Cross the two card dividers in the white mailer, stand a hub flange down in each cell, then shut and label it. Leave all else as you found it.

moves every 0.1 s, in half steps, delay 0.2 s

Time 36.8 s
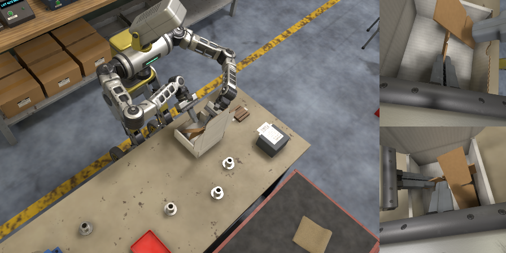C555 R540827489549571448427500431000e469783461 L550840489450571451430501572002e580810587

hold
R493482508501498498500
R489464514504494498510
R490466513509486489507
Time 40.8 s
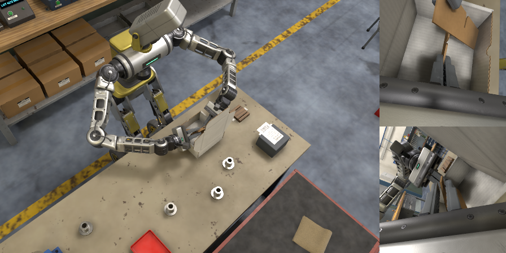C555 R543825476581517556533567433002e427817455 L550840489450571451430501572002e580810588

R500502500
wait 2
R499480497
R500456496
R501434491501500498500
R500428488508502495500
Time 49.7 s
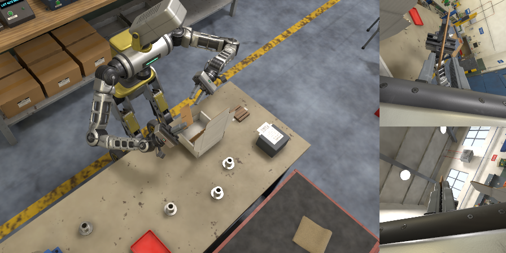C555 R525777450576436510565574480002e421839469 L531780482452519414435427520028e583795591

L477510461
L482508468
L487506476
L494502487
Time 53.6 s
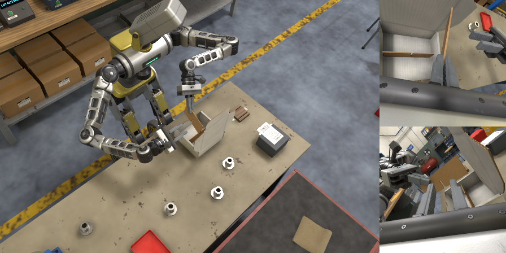C555 R524806465573510567558542430028e421818456 L532808488518565426416471454002e577778573

R517538518464492509500 L522538506520476479500
R518538516463492511500 L520536505519478481500
R517538515465492512500 L517530503515482483500
R518538513466490510500 L512520503509490489500
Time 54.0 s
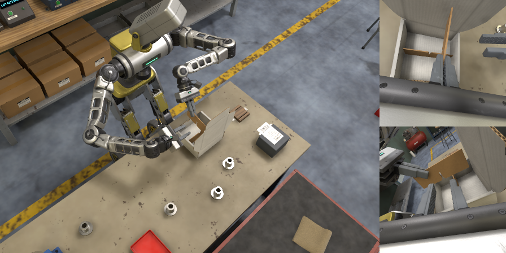C555 R528814469567533566561527425028e426814454 L537816489540570441423491437002e572776564

R516538512466490510500 L506508501505496496500
R517536510466492510500
R517536510466492510500
R515534509468492511500
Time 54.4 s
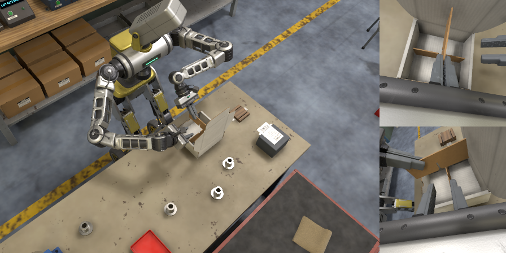C555 R531821471560551561564514424028e430812454 L539820490548571448427500432002e570776561

R512528507473492510500
R510518503481494505500
hold
hold
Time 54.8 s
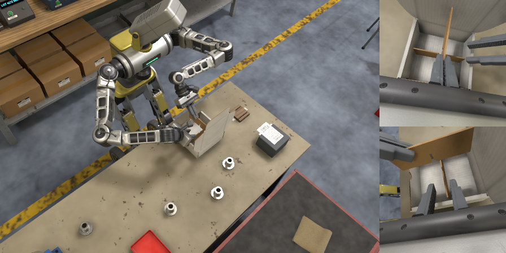C555 R535829473552570550568501427028e437809453 L539820490548571448427500432002e570776561

hold
R503516507 L502512497
R509534512 L504526493
R514542515 L505532491502500501500
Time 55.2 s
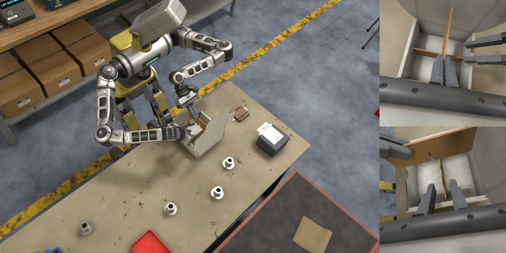C555 R535829473551571548569500427028e437809453 L539820490548571448427500432002e570776561

R514538515 L504528493
R512532514 L502516497
R510526511
R511522509
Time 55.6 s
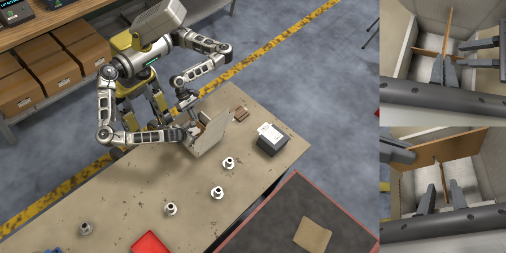C555 R538838476551571549569500427028e439813454 L540826488548572449427500432002e570779561

R511520509
R506512506
hold
hold
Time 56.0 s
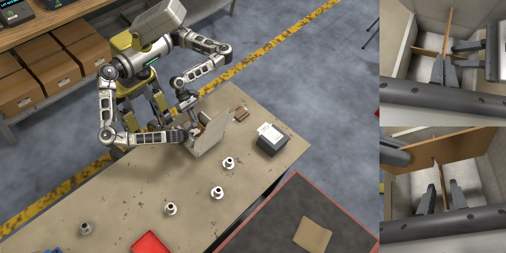C555 R540842478551571549569500427028e440815455 L540826488548572449427500432002e570779561

R500498500500500500472
hold
hold
R500500500
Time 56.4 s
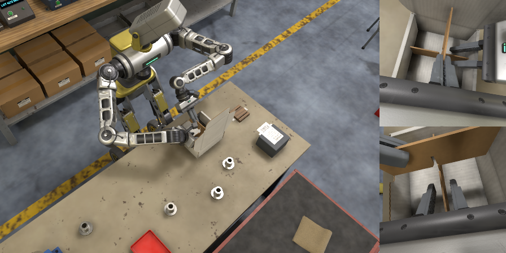C555 R540842478551571548569500427002e441815455 L540826488548572449427500432002e570779561

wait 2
R498500499 L500512500
L501522498501500503500
R499500497 L500528500e499510497
L500528500e499506497
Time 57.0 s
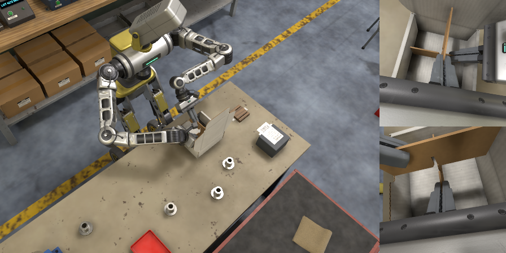C555 R540842478551571548569500427002e440815455 L540828488547572449427500432002e570781560

L500530500
L500534500
L500536500
L500536500
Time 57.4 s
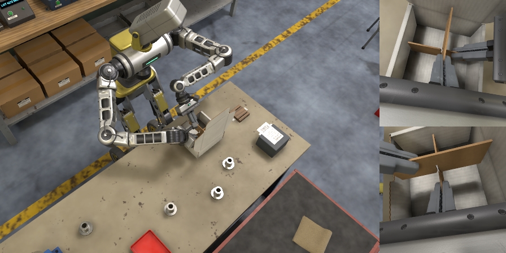C555 R540842478551571548569500427002e440815455 L540834488547572449427500432002e570783560

L500532500
R500500500500500500516 L500526500500500500516
hold
hold
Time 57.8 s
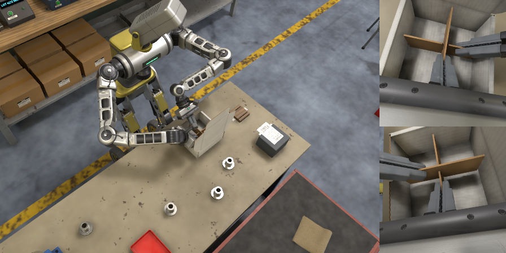C555 R540842478551571549569500427002e440815455 L540841488547572449427500432002e570787559

L500500500
hold
hold
R498496499 L499496502
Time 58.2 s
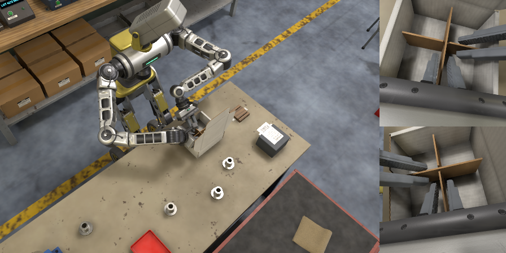C555 R540842478552571549569500427018e440815455 L540842488547572449427500432018e570787559

R495476497 L495476504
R491452492500500500503 L493452508500500500503
R485430486 L492430514500502500500
R476416481499502502511 L492418521498506499511
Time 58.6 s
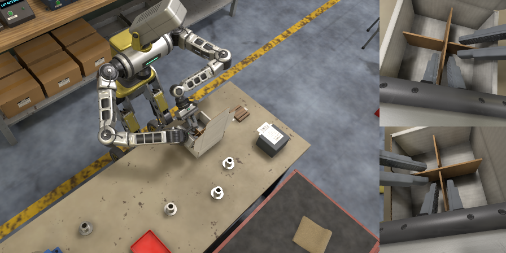C555 R539839477552571549569500427019e440813454 L539839489547572449427499432018e570785560

R462406477498504503500 L505420522495512497500e515454537
R454408472498506503514 L517434522493516496506e527460556
R452412467498506503500 L522454518493516496500
R455420459498506503509 L524468514494514499511
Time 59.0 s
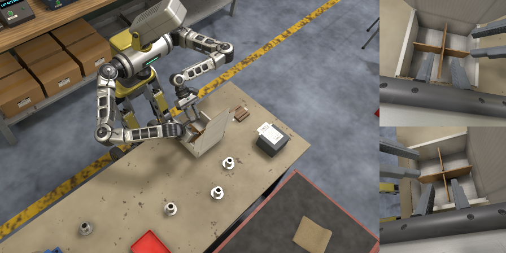C555 R534823474551572547568500426032e437806452 L539824492545571445423499436032e572778564

R466434456 L532472517492516498500
R478448459499504502505 L544470524490520497515
R489464468 L559470533489526496500
R495472469499502502500 L574474540487532494514
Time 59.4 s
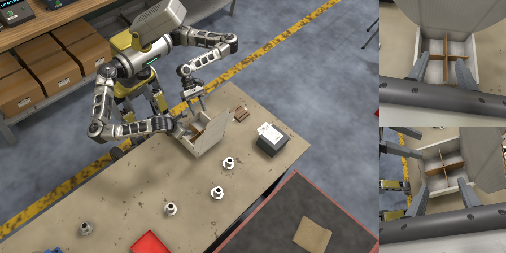C555 R525806466552573544564500423055e432798451 L544816496539567437416498445049e578775577

R504472458497504501500 L583480545487534494500
R513466443496504502500 L585486544487534494500e495530656
R525464431498506503500 L581492540487530494500e482524634
R538468429497508505503 L574496535487526494500
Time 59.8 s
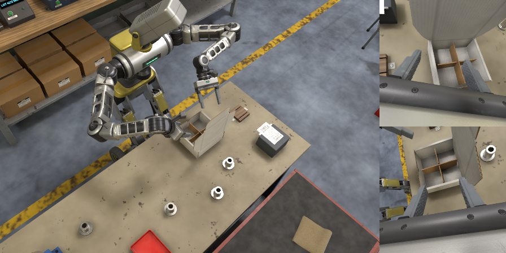C555 R524798456553574541562500422060e436792450 L561810505524558422405497468078e583781614

R537478443 L558498528489522496500
R527486463496504502500 L543500521493516496500
R514496480 L536502517495514497500
L536502517495516497500
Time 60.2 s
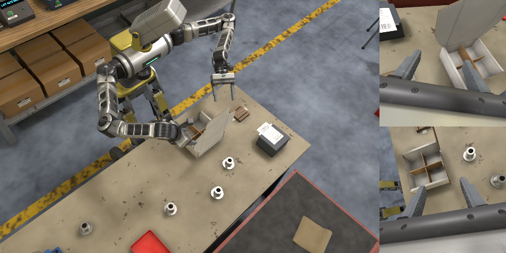C555 R530792444552576539559500420063e446786452 L574809512512551415401498484078e580784629

L539504517493516496500
R500500500 L534502513493514496500
L521502508
hold
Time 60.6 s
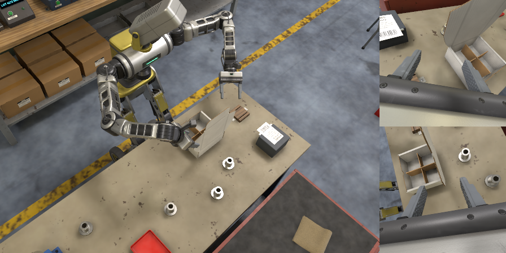C555 R532792442552577537559500419063e448785452 L582810515504547412400499495078e577786636

hold
hold
B504500500
B516500500
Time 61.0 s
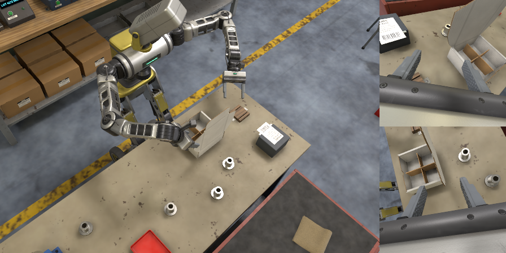C555 R532792442552577537558500419063e448785452 L585810516502546411400500498078e577787637

B532500500
B546500500
B552500500
L500500500 B551500500
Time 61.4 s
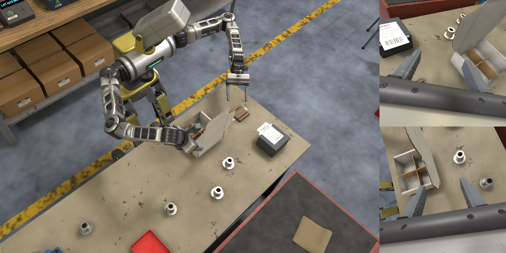C555 R538791436552577537558499419063e453785448 L591810510502546411400500498078e581787632

B543500500
B529500500
B512500500
hold
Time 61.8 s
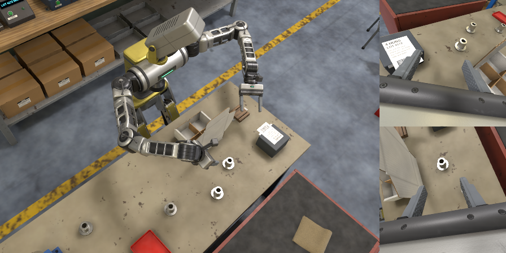C555 R552792421552577537558500419063e468785433 L606810495501546411400500498078e596787618

hold
hold
hold
hold
